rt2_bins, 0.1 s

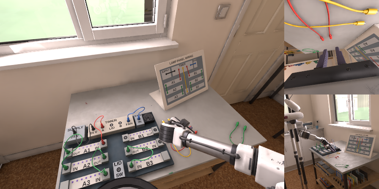R 532 -347 83, 33 -72 -61, 91 41 1, 26. Base. Camera 249 -23 656, 70 -20 -69, -28 -96 0

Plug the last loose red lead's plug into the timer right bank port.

0 125 121 122 127 127 127 196 128 128 128
